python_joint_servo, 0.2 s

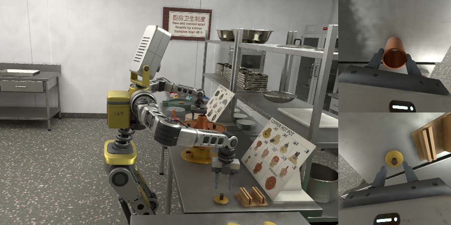R joints 97 86 -111 107 -94 77 -52, 361 -435 76, 0 0 -100, 96 -29 0, 46. L joints 88 59 -98 78 -89 81 -89, 496 395 93, 0 1 -100, -95 30 0, 59. Torso joints 400. Base. Camera -99 -1443 690, 20 94 -27, 98 -19 5
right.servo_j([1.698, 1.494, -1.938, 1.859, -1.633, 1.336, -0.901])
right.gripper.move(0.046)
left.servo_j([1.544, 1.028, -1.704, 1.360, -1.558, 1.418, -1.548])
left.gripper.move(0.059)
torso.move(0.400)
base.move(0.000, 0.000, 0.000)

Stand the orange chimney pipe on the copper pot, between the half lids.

right.servo_j([1.697, 1.495, -1.939, 1.859, -1.634, 1.334, -0.901])
left.servo_j([1.645, 1.039, -1.707, 1.379, -1.527, 1.511, -1.544])
left.gripper.move(0.048)
